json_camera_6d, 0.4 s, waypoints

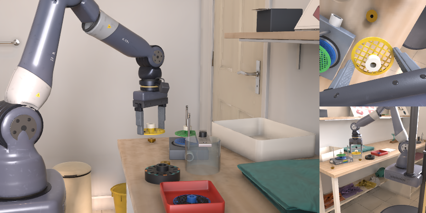R -27 68 1340, 1 99 16, -68 13 -73, 84. Camera 391, 0 -99 -16
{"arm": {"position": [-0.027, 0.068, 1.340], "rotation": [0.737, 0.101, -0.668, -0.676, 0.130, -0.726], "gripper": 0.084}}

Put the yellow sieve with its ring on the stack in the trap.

{"arm": {"position": [0.081, -0.024, 1.408], "rotation": [0.702, 0.106, -0.704, -0.712, 0.123, -0.691], "gripper": 0.074}}
